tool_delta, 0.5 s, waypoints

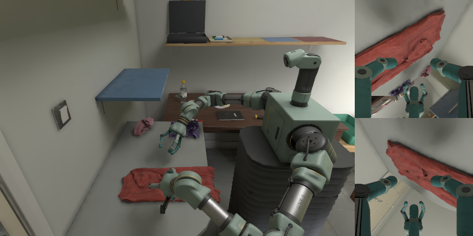R -60 647 848, -49 64 -60, 87 25 -43, 67, tips 0 -41 147, 36 21 146, -36 21 147. L -73 647 610, -42 64 64, -91 -26 -33, 66, tips 0 41 146, 36 -21 146, -36 -20 146. Base. Camera 1543, -1 48 88, 100 2 0

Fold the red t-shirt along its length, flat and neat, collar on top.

R525555444499477431501t500500500i500500500m500500500 L500430467501477569501t500500500i500500500m500500500 B500500500
